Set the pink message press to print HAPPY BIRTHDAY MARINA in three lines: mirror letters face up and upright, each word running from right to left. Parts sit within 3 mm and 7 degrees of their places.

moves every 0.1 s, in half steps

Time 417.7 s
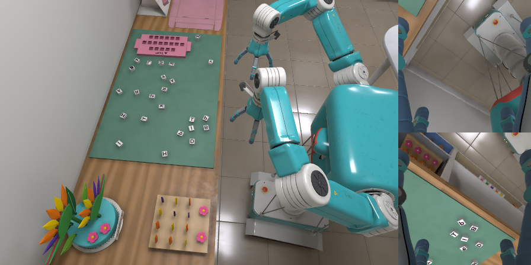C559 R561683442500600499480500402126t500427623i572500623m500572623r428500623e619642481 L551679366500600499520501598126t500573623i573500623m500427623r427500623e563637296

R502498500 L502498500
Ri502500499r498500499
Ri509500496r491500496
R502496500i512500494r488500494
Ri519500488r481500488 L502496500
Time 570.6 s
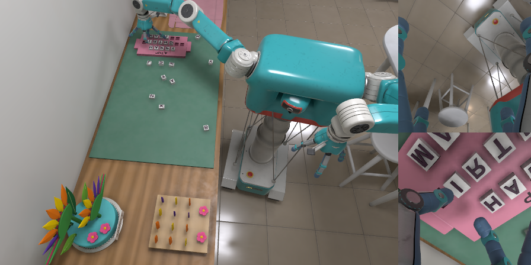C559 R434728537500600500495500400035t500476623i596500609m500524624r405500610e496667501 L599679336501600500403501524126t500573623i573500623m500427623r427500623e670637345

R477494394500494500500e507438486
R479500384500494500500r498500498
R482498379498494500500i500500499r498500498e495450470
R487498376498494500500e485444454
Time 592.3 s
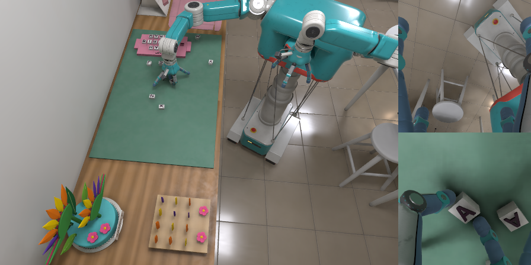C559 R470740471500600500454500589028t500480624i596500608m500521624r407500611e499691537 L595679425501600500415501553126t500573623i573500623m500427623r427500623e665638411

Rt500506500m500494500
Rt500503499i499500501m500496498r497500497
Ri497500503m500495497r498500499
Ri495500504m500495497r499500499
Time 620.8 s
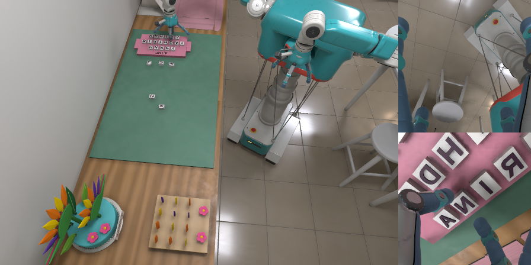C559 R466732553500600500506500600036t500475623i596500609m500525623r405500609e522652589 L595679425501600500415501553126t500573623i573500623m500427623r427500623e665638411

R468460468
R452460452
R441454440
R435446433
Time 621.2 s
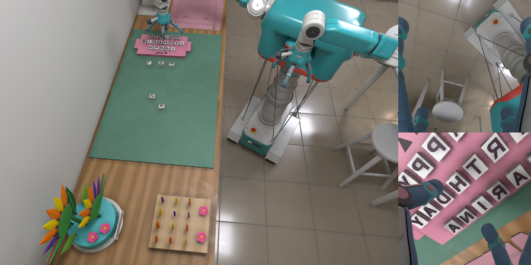C559 R456723543500600500506500600060t500463623i596500608m500536623r404500609e515658583 L595679425501600500415501553126t500573623i573500623m500427623r427500623e665638411

R436442435
R441446440
R452454452
R465466465e475510438
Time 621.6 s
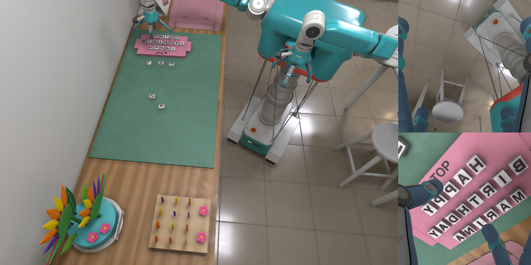C559 R443712530501600500507500600060t500463623i596500608m500537623r404500609e504668568 L595679425501600500415501553126t500573623i573500623m500427623r427500623e665638411

R479478480e489502461
R492488494
hold
hold
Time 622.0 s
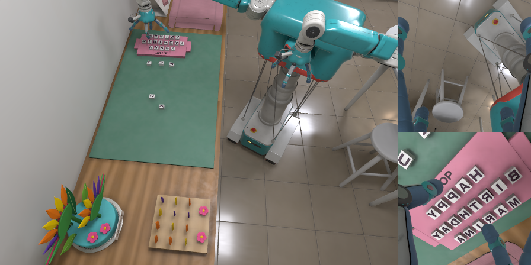C559 R441710528500600500507500600060t500463623i596500608m500537623r404500609e503668562 L595679425501600500415501553126t500573623i573500623m500427623r427500623e665638411

hold
hold
hold
hold
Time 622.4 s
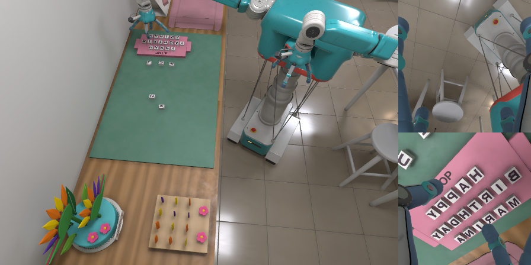C559 R441710528500600500507500600060t500463623i596500608m500537623r404500609e503668562 L595679425501600500415501553126t500573623i573500623m500427623r427500623e665638411

hold
hold
hold
hold
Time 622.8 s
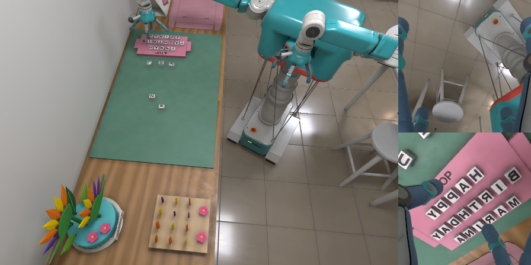C559 R441710528500600500507500600060t500463623i596500608m500537623r404500609e503668563 L595679425501600500415501553126t500573623i573500623m500427623r427500623e665638411

done
